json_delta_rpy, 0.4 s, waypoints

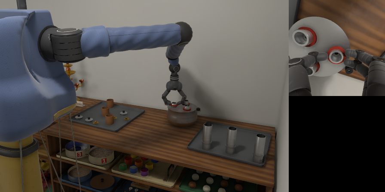R 892 -407 133, 1 0 -100, -36 93 -1, 44, tips 0 -36 160, 15 31 160, -15 31 160. Base. Camera -838 -1066 823, 84 43 -32, 46 -89 -1

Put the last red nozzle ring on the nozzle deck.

{"arm": {"position": {"x": 0.3, "y": -0.4, "z": -10.6}, "rotation": {"roll": 0.0, "pitch": -0.1, "yaw": 0.0}, "grip": 0.19, "thumb": {"thumb_x": 0.0, "thumb_y": 5.1, "thumb_z": -1.6}, "index": {"index_x": 0.0, "index_y": -4.4, "index_z": -1.3}, "middle": {"middle_x": 0.0, "middle_y": -3.5, "middle_z": -1.1}}}
